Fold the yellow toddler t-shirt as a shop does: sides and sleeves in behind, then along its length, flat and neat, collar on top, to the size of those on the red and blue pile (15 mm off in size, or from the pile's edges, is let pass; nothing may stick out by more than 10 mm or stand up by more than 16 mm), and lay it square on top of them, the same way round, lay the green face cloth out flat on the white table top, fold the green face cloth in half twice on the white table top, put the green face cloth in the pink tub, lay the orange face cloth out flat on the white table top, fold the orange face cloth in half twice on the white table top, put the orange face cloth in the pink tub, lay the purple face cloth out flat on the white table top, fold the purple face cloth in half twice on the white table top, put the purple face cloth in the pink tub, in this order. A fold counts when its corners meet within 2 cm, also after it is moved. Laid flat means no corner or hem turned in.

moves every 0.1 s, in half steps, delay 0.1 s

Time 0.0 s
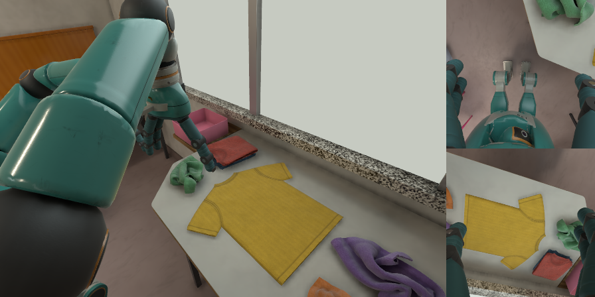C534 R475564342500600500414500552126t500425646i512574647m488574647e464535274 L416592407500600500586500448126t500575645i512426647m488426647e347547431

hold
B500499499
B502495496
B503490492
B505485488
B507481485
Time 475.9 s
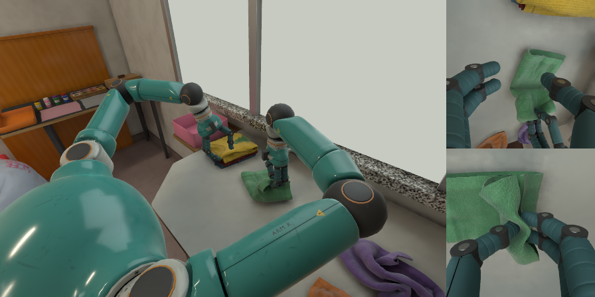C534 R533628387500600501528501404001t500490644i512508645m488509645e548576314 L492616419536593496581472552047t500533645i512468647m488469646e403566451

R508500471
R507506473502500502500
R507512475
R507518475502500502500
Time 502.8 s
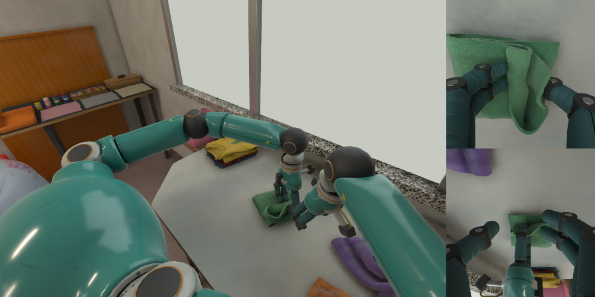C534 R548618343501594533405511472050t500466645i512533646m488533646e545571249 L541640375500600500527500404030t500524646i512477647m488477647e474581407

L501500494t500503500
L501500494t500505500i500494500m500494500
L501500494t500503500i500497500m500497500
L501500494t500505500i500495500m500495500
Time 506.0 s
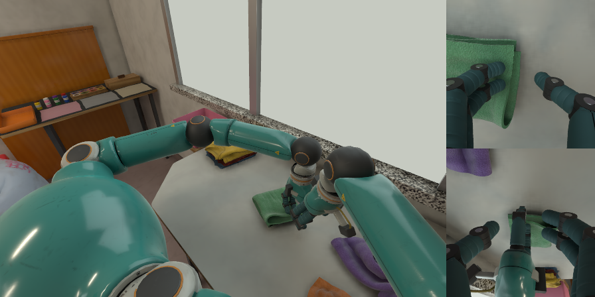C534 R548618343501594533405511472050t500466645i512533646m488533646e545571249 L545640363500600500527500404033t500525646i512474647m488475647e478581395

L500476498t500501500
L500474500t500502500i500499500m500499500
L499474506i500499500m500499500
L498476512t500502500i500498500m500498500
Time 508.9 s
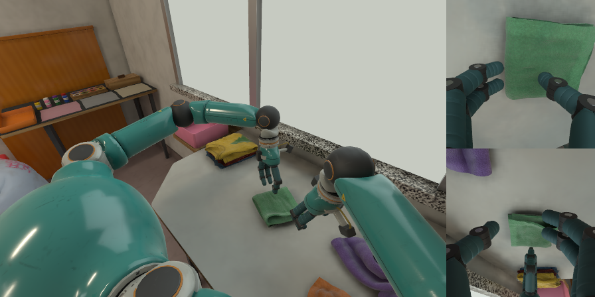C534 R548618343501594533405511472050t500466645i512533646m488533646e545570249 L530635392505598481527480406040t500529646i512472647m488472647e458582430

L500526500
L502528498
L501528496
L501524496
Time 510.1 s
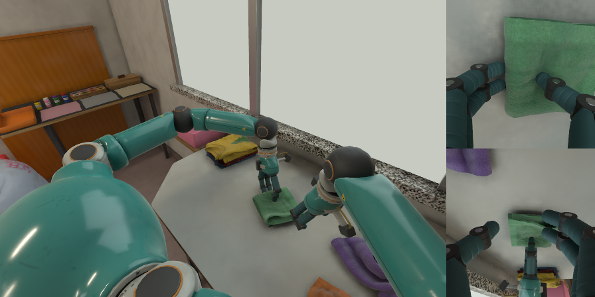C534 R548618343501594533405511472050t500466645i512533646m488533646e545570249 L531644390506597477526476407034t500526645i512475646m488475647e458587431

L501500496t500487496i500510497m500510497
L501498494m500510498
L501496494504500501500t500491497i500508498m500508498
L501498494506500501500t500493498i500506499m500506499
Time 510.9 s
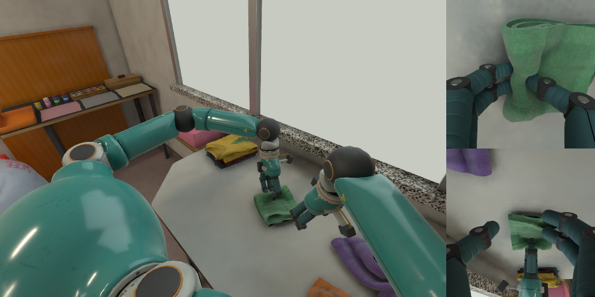C534 R548618343501594533405511472050t500466645i512533646m488533646e545570249 L531643388505598481527481406012t500514643i512484645m488485645e460586429

L500500498509500504500t500493498i500507498m500507498
L500500498510500502500
L500500500508500502500i500508498m500507498
L500500500506500501500t500493498
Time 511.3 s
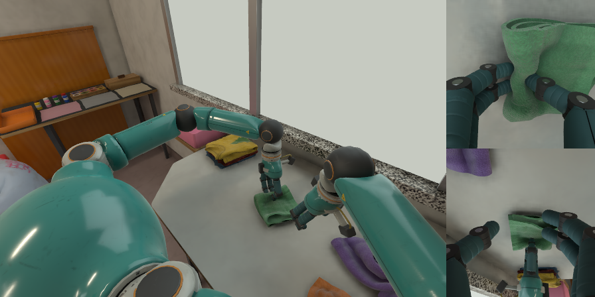C534 R548618343501594533405511472050t500466645i512533646m488533646e545570249 L531643388503599488527488405011t500513643i512484645m488485645e462584426

hold
Lm500508498
L500500500t500492497
Li500508498
Lt500491497
L500500500i500509497m500508497
L500492498
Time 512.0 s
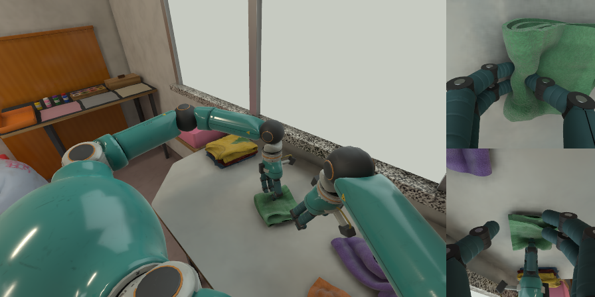C534 R548618343501594533405511472050t500466645i512533646m488533646e545570249 L531643388503599490527490404010t500513643i512485646m488486646e463583425

L500482498t500491497m500509497
L500474498
L503468496
L503464496
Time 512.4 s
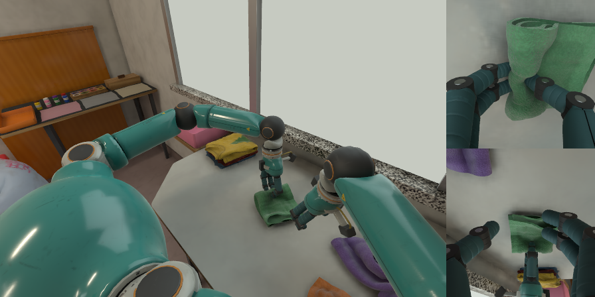C534 R548618343501594533405511472050t500466645i512533646m488533646e545570249 L531638387503599490527489404010t500513644i512485646m488486646e463582425

L501464494i500510497
L502462492
L502458488500498500500
L505458487t500490496
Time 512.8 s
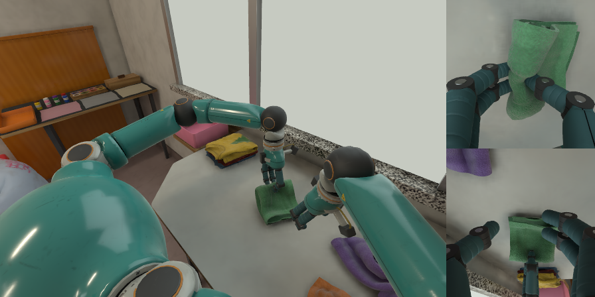C534 R548618343501594533405511472050t500466645i512533646m488533646e545570249 L532630386503599490527489404010t500513644i512486646m488486646e463578423

L505458487500498500500m500509497
L503456486500496502500
L502456490
L501458496500496500500
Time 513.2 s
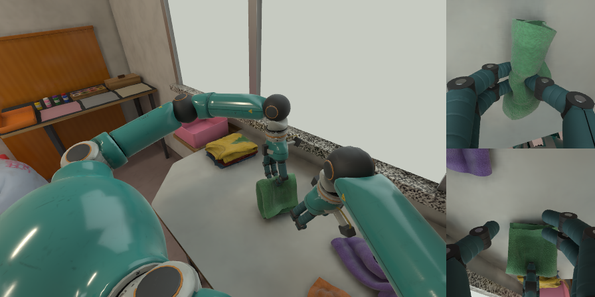C534 R548618343501594533405511472050t500466645i512533646m488533646e545570249 L533620383503599490530489405010t500513644i512486647m488486646e464573420

L500462502
L496464509500496500500e490472500
L493464515500494500500e489474504
L492466521
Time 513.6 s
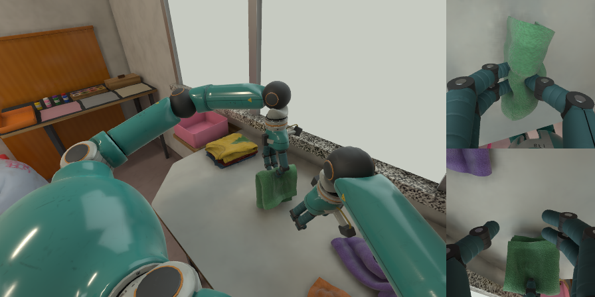C534 R548618343501594533405511472050t500466645i512533646m488533646e545571249 L532612384503599490533489406010t500512644i512486647m488486646e464568419

L491468525500496500500
L491474527500496500500
L491476525500496500500m500510496
L489480522
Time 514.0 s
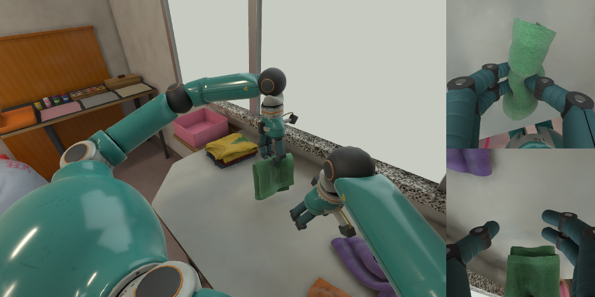C534 R548618343501594533405511472050t500466645i512533646m488533646e545570249 L530606389504599490536489407009t500512644i512486647m488486646e461564421

L490482520500498500500
L495490513
hold
L500500500
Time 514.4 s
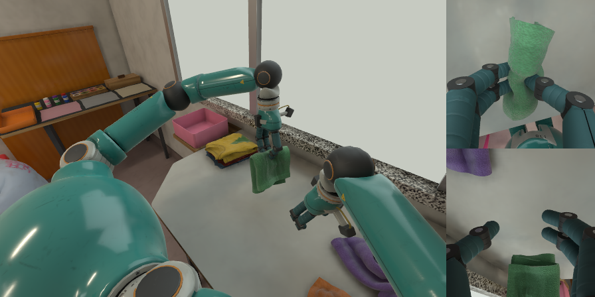C534 R548618343501594533405511472050t500466645i512533646m488533646e545570249 L529603393504599490537489408009t500512644i512486647m488486646e459563423

hold
hold
hold
hold
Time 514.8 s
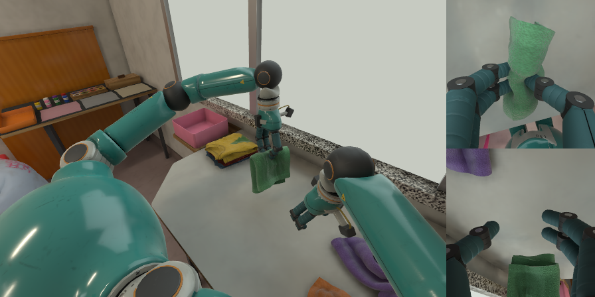C534 R548618343501594533405511472050t500466645i512533646m488533646e545570249 L529603393504599490537489408009t500512644i512486647m488486646e459563423

hold
hold
hold
hold
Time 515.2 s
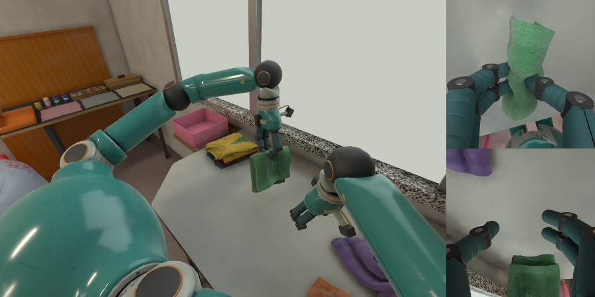C534 R548618343501594533405511472050t500466645i512533646m488533646e545570249 L529603393504599490537489408009t500512644i512486647m488486646e459563423

hold
hold
hold
hold
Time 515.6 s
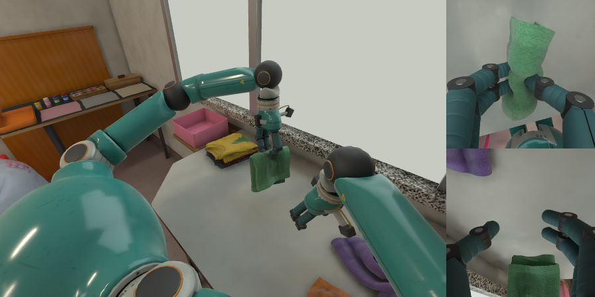C534 R548618343501594533405511472050t500466645i512533646m488533646e545570249 L529603393504599490537489408009t500512644i512486647m488486646e459563423

hold
hold
hold
hold
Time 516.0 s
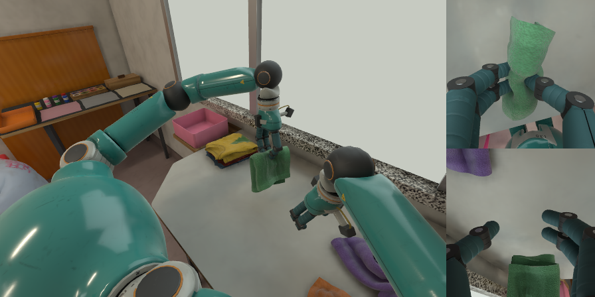C534 R548618343501594533405511472050t500466645i512533646m488533646e545570249 L529603393504599490537489408009t500512644i512486647m488486646e459563423

hold
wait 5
L500498502
L491494513502498500500
L483490525
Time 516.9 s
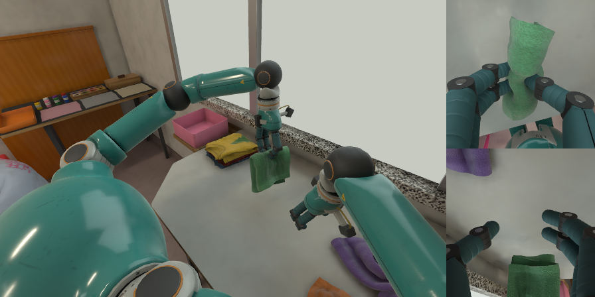C534 R548618343501594533405511472050t500466645i512533646m488533646e545570249 L529603393504599490537489408009t500512644i512486647m488486646e459563423

L479486533502498500500
L477484536502496500500
L474482540504496501500
L471482543504496503500
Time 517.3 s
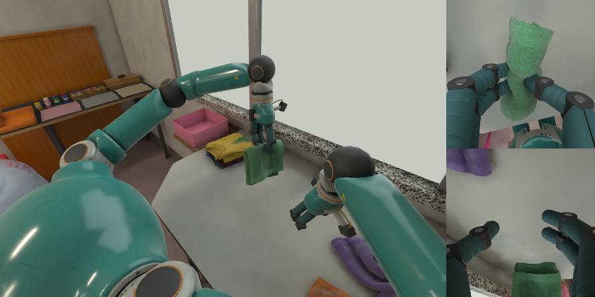C534 R548618343501594533405511472050t500466645i512533646m488533646e545570249 L524600399504600491539491408009t500512644i512486647m488486646e454561427

L470482547504496503500
L469482551502494500500
L467482553504494501500
L465484554504496503500
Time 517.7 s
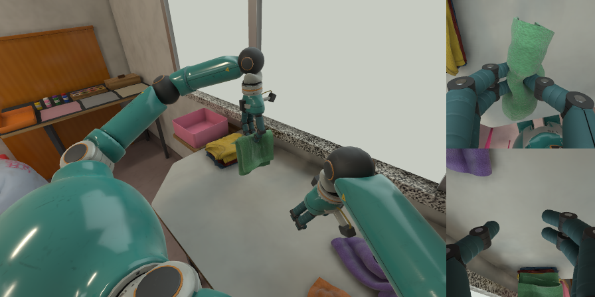C534 R548618343501594533405511472050t500466645i512533646m488533646e545570249 L517596409503600494542493410009t500512644i512486647m488486646e448560433

L466486558504494503500e461488521
L466490560504494501500i500508497e453476519
L463490562504494501500e453482519
L461490564504494503500e460492518
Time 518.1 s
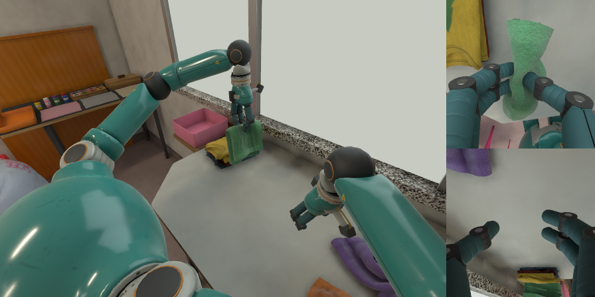C534 R548618343501594533405511472050t500466645i512533646m488533646e545571249 L510593422502600497546496411007t500512644i512488646m488486646e439557437

L462492568504494503500
L464492568504494503500
L462494568504494503500
L462494570504494503500
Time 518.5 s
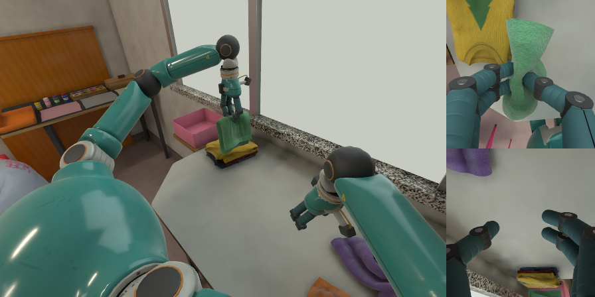C534 R548618343501594533405511472050t500466645i512533646m488533646e545571249 L501591436501600499550499414007t500511644i512488646m488486646e431556441

L463494572504494503500e466488507
L464494570502494502500e468488506
L464494568504494503500e470496506
L464496570504494503500e478498506
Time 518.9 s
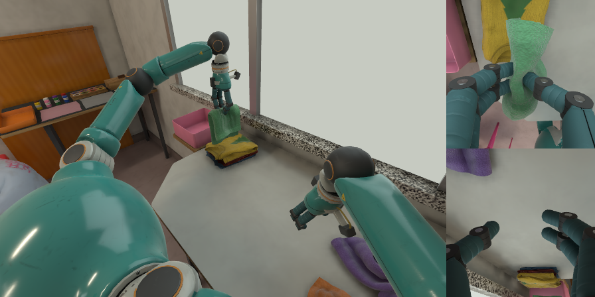C534 R548618343501594533405511472050t500466645i512533646m488533646e545571249 L492590452499600501554501416007t500511643i512488646m488486646e423555444

L466496569504494503500e481500504
L466498569504494501500e484504507
L467498565504494501500
L465498564
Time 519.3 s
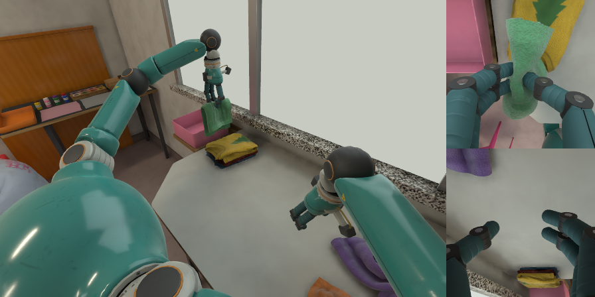C534 R548618343501594533405511472050t500466645i512533646m488533646e545571249 L484589467497600503558504419007t500511643i512488646m488486646e419555445

L467500563502496502500
L468502561
L470504557502496500500
L471504555
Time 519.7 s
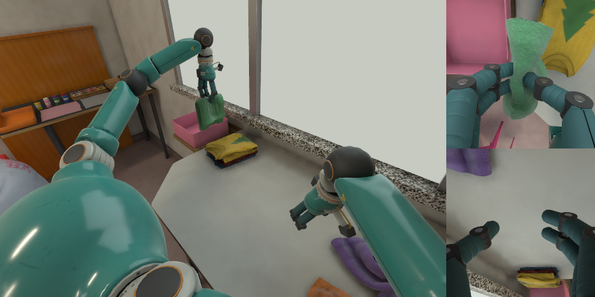C534 R548618343501594533405511472050t500466645i512533646m488533646e545571249 L477589481496600503560505420007t500511643i512488646m488486646e417557446

L473504552500498500500
L474504548500498500500
L477504544502496500500
L479504543
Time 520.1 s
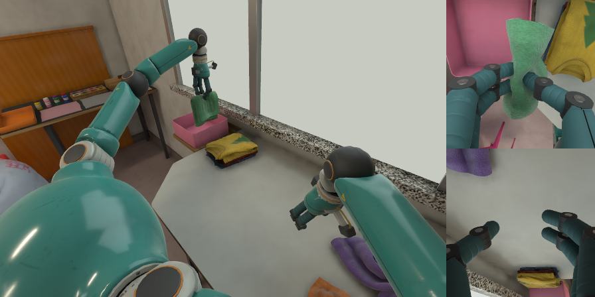C534 R548618343501594533405511472050t500466645i512533646m488533646e545571249 L470590492496600503562505422007t500511643i512488646m488486646e418558446

L482504537500498500500
L484504531
L490502518
hold
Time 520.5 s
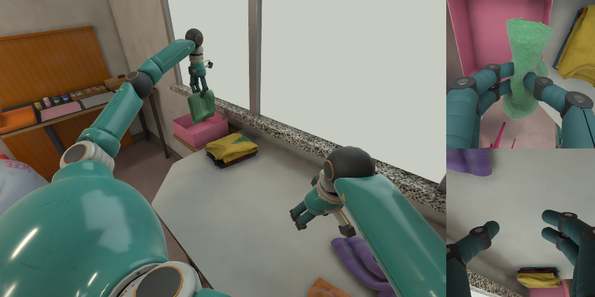C534 R548618343501594533405511472050t500466645i512533646m488533646e545571249 L466591500496600503564505423007t500511643i512488646m488486646e422559445

hold
hold
hold
hold
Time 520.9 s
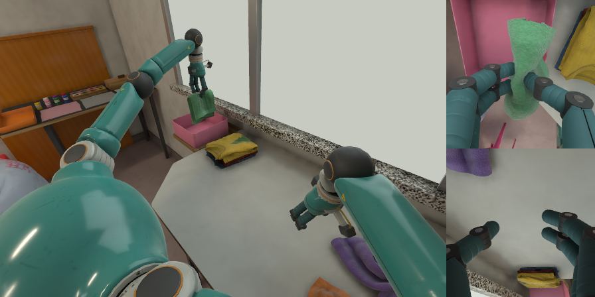C534 R548618343501594533405511472050t500466645i512533646m488533646e545571249 L465591501496600504564505423007t500511643i512488646m488486646e423559445

hold
hold
hold
hold
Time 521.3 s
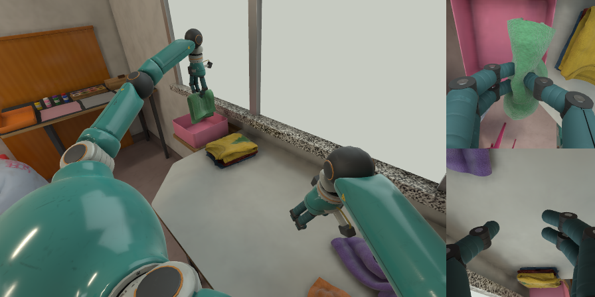C534 R548618343501594533405511472050t500466645i512533646m488533646e545571249 L465591501496600504564505423007t500511643i512488646m488486646e423559445

hold
hold
hold
hold
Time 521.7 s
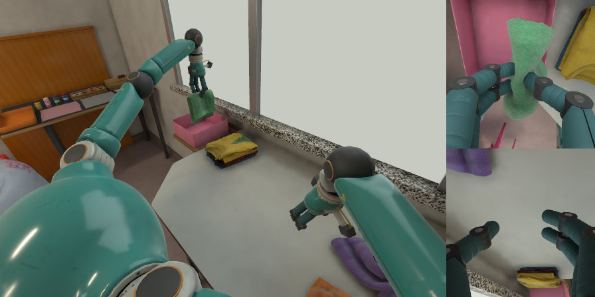C534 R548618343501594533405511472050t500466645i512533646m488533646e545571249 L465591501496600504564505423007t500511643i512488646m488486646e423559445

hold
hold
hold
hold
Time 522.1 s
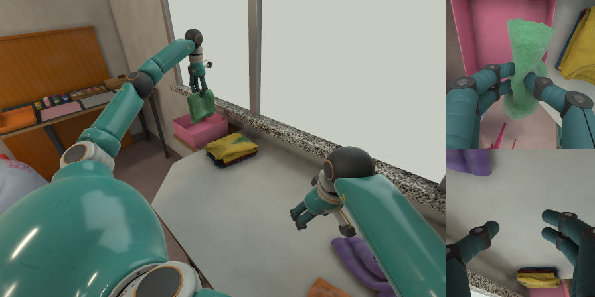C534 R548618343501594533405511472050t500466645i512533646m488533646e545571249 L465591501496600504564505423007t500511643i512488646m488486646e423559445

hold
hold
L500506500
L502514498
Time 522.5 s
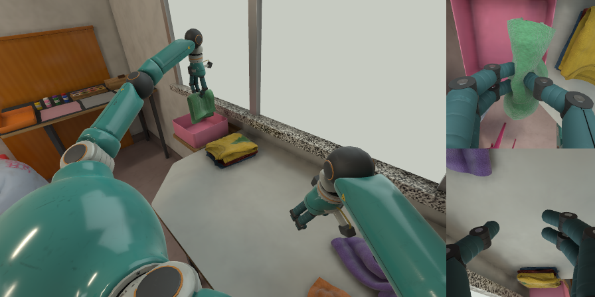C534 R548618343501594533405511472050t500466645i512533646m488533646e545571249 L465591501496600504564505423007t500511643i512488646m488486646e423559445

L502518498
L502520498
L504522499
L505522497
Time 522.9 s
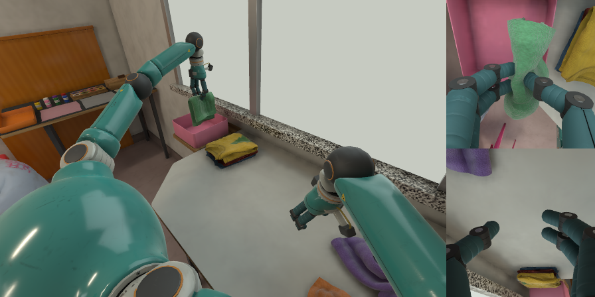C534 R548618343501594533405511472050t500466645i512533646m488533646e545571249 L466595501496600504564505423007t500511643i512488646m488486646e420560447

L503524496
L502526498
L502528498
L503528496
